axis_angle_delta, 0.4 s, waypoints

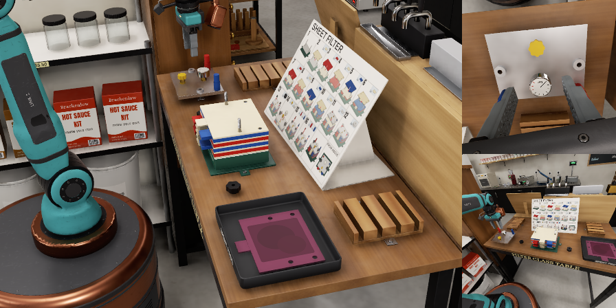R 509 66 141, 0 0 -100, 4 100 0, 56. Camera -73 -1692 897, 31 79 -52, 92 -39 -4

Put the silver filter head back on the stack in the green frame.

position: 1.7 -0.3 -3.4; rotation: 0.00 0.00 1.00 45.1
